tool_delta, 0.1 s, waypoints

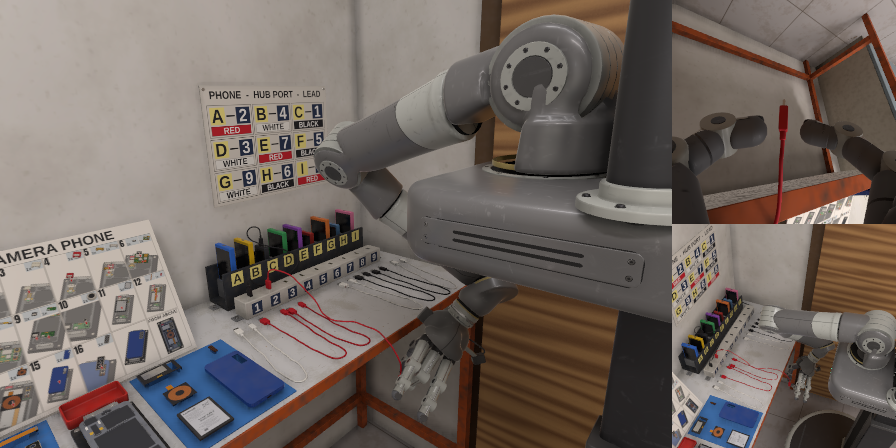R 121 566 768, -66 75 -6, -11 -18 -98, 26, tips 0 -26 158, 30 125 157, 0 24 160, -30 125 157. Base. Camera 1267, -1 27 96, 100 4 0

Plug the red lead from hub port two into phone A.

R496501504501500501499t500500500m500500500r500500500 B500500500
